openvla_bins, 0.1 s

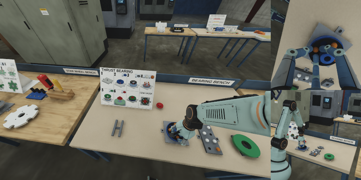R 257 276 551, 0 71 70, 12 -70 70, 21, tips 0 -18 146, 16 10 146, -15 9 145. Base. Camera 632, 0 -71 -70

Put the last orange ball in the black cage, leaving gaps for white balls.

128 128 128 128 128 128 42 128 127 128 129 128 128 128 128 128 128 128 128
